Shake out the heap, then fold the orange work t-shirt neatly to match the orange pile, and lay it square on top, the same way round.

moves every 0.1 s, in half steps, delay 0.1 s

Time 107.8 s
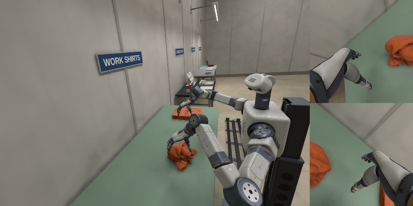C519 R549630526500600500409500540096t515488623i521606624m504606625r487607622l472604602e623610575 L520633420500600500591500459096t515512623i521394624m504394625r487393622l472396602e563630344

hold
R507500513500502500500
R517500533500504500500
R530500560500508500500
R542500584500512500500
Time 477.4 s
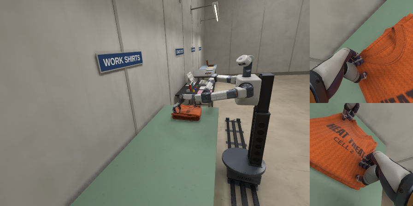C519 R617676673500600500405500532031t515524625i521570625m504569625r488570622l472572609e690601728 L549677648509599495587490452031t515476624i521430625m504431625r487430622l473428609e609612569

L496500496t501497500m500501500r500505500l500505500
R502500500 Lt501493499i500503500m500503500
Lr500505500l500505500
Lt500497499r500503500
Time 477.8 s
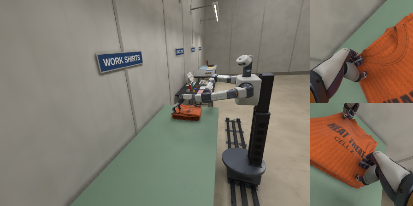C519 R617676673500600500405500532030t515524625i521570626m504569625r488570622l472572609e690601728 L548677648509599495587490452023t516471624i521432625m504433625r487435622l473433609e609613569

Ri500498500m501500501 Lm500501500r500503500l500503500
Lt499501500m500501500
Rt500499499 Lt499502501i500499500
hold
hold
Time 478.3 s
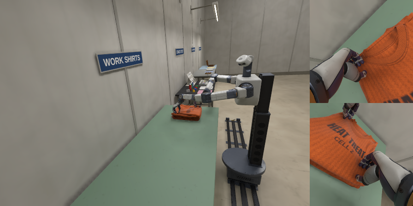C519 R617676673500600500405500532030t515524624i521569626m505569626r488570622l472572609e690601728 L548677648509599495587490452024t515472624i521432625m504435625r487438622l473436609e609613569

Rt500499500i500499499 Lr500501500
Li500501500l500501500
R502496500 L500496500
R502488500t500500501i500498500m499498499r500493500l500493500 L500486500
R500478500t500505500i500496500m499497499 L500476500m500501500
R500472500t501508499i500495500m500497499 L500472500
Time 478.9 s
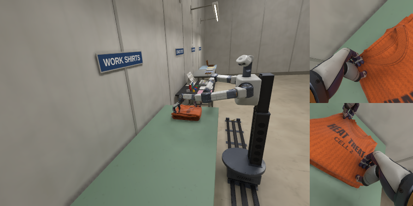C519 R618674673500600500405500532028t515525624i521567625m504568625r488565622l472567609e690600728 L548675648509599495587490452024t515472624i521433625m504435625r487439621l473437609e609611568

R500472500t500506499m500497500r500497500l500497500 L500472500
R500474500t500496501i500504501m500503501r500506500l500506500e502480500 L500472500t500503500i500498500m500495500r500491500l500491500
R500474500 L500474500
R500474500i500505500m500503500 L500474500
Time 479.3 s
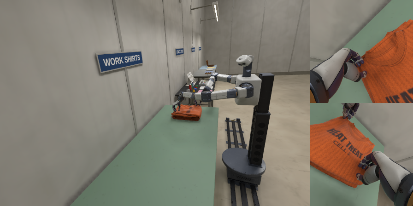C519 R618668673500600500405500532027t515526624i521568626m504569626r488568622l472570609e691596728 L548669648509599495587490452028t515475624i521432625m504432625r487432622l473430609e608609568

R500478500 L500478500
hold
L500498500
hold
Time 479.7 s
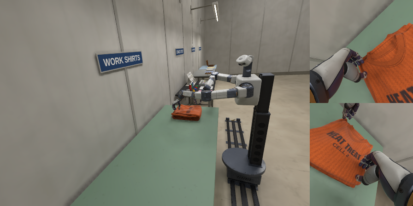C519 R618665673500600500405500532031t515524625i521570625m504569625r488570622l472571609e692595729 L548666648509599495587490452030t515475624i521431625m504430625r487430622l473428609e608607567

hold
R495490509t500496500i500504500m500505500r500504500l500505500 L503490494t500505500i500495500m500495500r500495500l500495500
R488476519t500484500i500516500m500515500r500515500l500516500 L509476485t500517500i500483500m500485500r500487501l500483501
R481460530t500473500i500527500m500527500r500526500l499522498 L514458475500500502500t500528500i500472500m500472500r500478501l499477498
R477450536t500470499i500531499m500526501r500531500l500523495 L519448468502500504500t500531499i500472500m500475501r500474500l500479494e493468444
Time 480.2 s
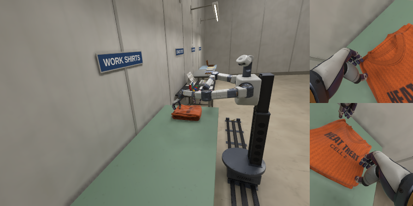C519 R615660677500600500405500532072t515504625i521591626m504590626r488590623l471591608e693593729 L550661644508600495587491452072t515496625i521409626m504409626r487412623l472408608e607605563

R474444541t500478498m500522500r500522499l501515494e514484505 L521444464502500504500m500479499r500480499l500486494e496464440
R474444541l501510495e514472503 L523444462502500504500m500489499r500488499l500490495
R474444543e514468501 L523444464i500497499r500493499
R472444543r500501500l500502499 L521444464502500502500
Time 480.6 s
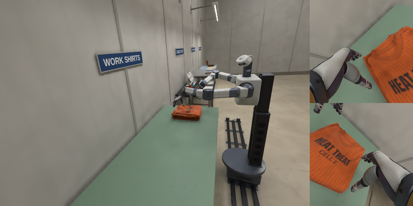C519 R609648685500600500405500532096t515488623i521605624m504606626r488606622l472604603e697588730 L554649637505600497587494451096t515512623i521396625m504394625r487395622l472396602e607599551

R472444543l500501499 L521444464502500502500t500501500
R474446541 L521444464502500504500r500499500
R474444541l500501500 L521444466
R474446541 L523444464500500502500e510472457
